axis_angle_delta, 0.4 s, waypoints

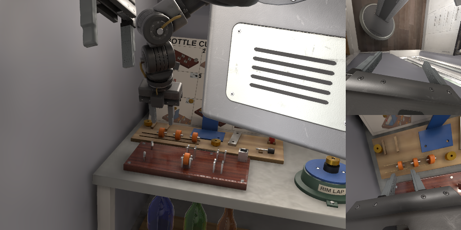R 586 -343 943, 14 -32 -94, -91 -42 1, 39. L 393 46 1223, -41 34 -84, -19 88 44, 110. Camera -72 497 1358, 56 -75 -35, -79 -61 5

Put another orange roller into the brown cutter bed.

right position: 1.7 -2.3 -5.2; rotation: 0.12 -0.24 -0.96 1.9
left position: 0.0 0.0 0.0; rotation: 0.15 0.61 0.78 0.1
